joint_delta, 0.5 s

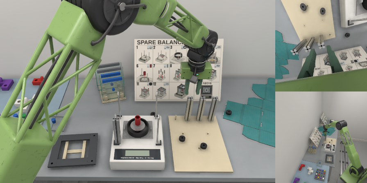R joints 13 39 88 0 53 -46, 901 -198 164, 0 0 -100, -54 84 0, 34. Torso joints 577. Base. Camera 141 -451 814, 64 44 -64, 56 -83 -1

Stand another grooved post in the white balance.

R499513517500470501500
